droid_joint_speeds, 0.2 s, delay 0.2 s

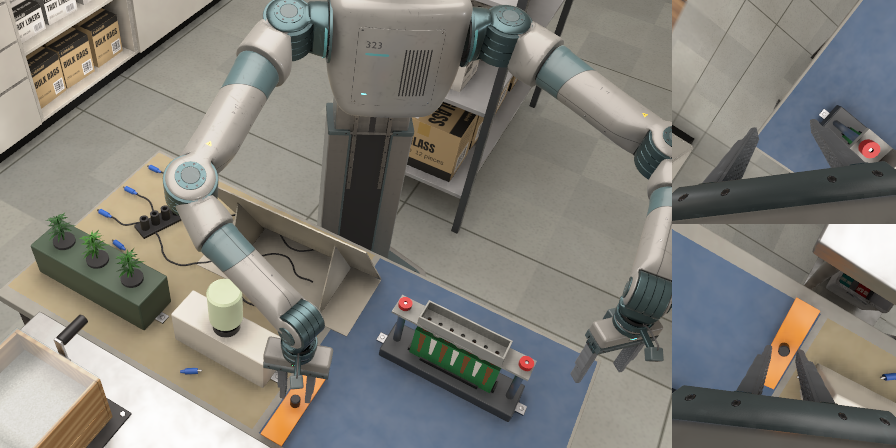R joints 73 30 -95 74 -100 73 59, 690 -218 58, 0 0 -100, -22 -98 0, 42. L joints 82 45 -93 72 87 -80 -139, 707 396 168, 0 0 -100, 23 -97 0, 90. Torso joints 821. Base. Camera 1429 -275 1414, -66 9 -74, 6 100 7

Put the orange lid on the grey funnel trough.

[-0.05, -0.01, -0.01, -0.04, -0.02, -0.05, -0.02, 0.68, 0.00, 0.00, 0.00, 0.00, 0.00, 0.00, 0.00, 0.30, 0.000, 0.000, 0.000, 0.00]
